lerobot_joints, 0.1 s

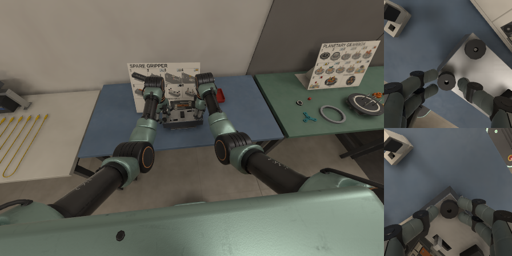R joints 41 -14 57 -11 -99 -136, 614 -108 900, 0 0 -100, -81 59 0, 27, tips 0 -22 145, 12 21 146, -12 22 146. L joints 41 -15 56 -11 -98 135, 613 102 900, 0 0 -100, 60 -80 0, 26, tips 0 22 145, 12 -22 146, -12 -21 146. Torso joints 781. Base. Camera 125 -7 1530, 54 -5 -84, -10 -100 0
{"right_j1.pos": 41.4, "right_j2.pos": -14.4, "right_j3.pos": 56.6, "right_j4.pos": -10.8, "right_j5.pos": -98.5, "right_j6.pos": -136.1, "right_grip.pos": 21, "right_thumb_x.pos": 0.0, "right_thumb_y.pos": -22.2, "right_thumb_z.pos": 145.0, "right_index_x.pos": 11.5, "right_index_y.pos": 21.3, "right_index_z.pos": 146.2, "right_middle_x.pos": -11.5, "right_middle_y.pos": 21.9, "right_middle_z.pos": 146.4, "left_j1.pos": 41.4, "left_j2.pos": -15.1, "left_j3.pos": 56.3, "left_j4.pos": -11.3, "left_j5.pos": -98.3, "left_j6.pos": 135.5, "left_grip.pos": 21, "left_thumb_x.pos": 0.0, "left_thumb_y.pos": 22.2, "left_thumb_z.pos": 145.3, "left_index_x.pos": 11.5, "left_index_y.pos": -21.5, "left_index_z.pos": 146.3, "left_middle_x.pos": -11.5, "left_middle_y.pos": -21.1, "left_middle_z.pos": 146.1, "t1.pos": 781.4, "forward.pos": 0.0, "left.pos": 0.0, "turn_left.pos": 0.0}

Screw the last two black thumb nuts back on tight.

{"right_j1.pos": 41.6, "right_j2.pos": -14.4, "right_j3.pos": 55.6, "right_j4.pos": -10.8, "right_j5.pos": -97.9, "right_j6.pos": -164.4, "right_grip.pos": 21, "right_thumb_x.pos": 0.0, "right_thumb_y.pos": -21.8, "right_thumb_z.pos": 145.0, "right_index_x.pos": 11.5, "right_index_y.pos": 20.8, "right_index_z.pos": 146.1, "right_middle_x.pos": -11.5, "right_middle_y.pos": 22.3, "right_middle_z.pos": 146.4, "left_j1.pos": 41.4, "left_j2.pos": -14.9, "left_j3.pos": 55.7, "left_j4.pos": -11.2, "left_j5.pos": -97.7, "left_j6.pos": 164.0, "left_grip.pos": 21, "left_thumb_x.pos": 0.0, "left_thumb_y.pos": 22.3, "left_thumb_z.pos": 145.3, "left_index_x.pos": 11.5, "left_index_y.pos": -21.6, "left_index_z.pos": 146.2, "left_middle_x.pos": -11.5, "left_middle_y.pos": -21.2, "left_middle_z.pos": 146.0, "t1.pos": 781.5, "forward.pos": 0.1, "left.pos": 0.0, "turn_left.pos": 0.0}
